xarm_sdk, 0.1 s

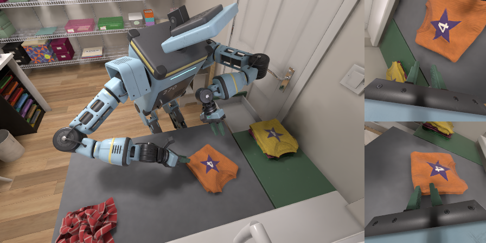R 409 -205 823, 35 72 -60, 90 -7 43, 23. L 445 -9 898, 58 3 -81, -80 -15 -58, 29. Base. Camera 719 -510 1553, -51 46 -73, 67 74 0
right.set_servo_cartesian([409.2, -205.1, 823.0, 144.1, -42.4, 111.4])
right.set_gripper_position(174)
left.set_servo_cartesian([444.5, -8.5, 897.7, -144.4, -3.9, -81.9])
left.set_gripper_position(222)
base.move(0.0, 0.0, 0.0)

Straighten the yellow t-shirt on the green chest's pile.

right.set_servo_cartesian([409.3, -204.9, 823.0, 144.2, -42.3, 111.4])
left.set_servo_cartesian([476.6, 21.9, 905.1, -147.9, -6.9, -77.6])
base.move(0.0, 0.1, 0.0)
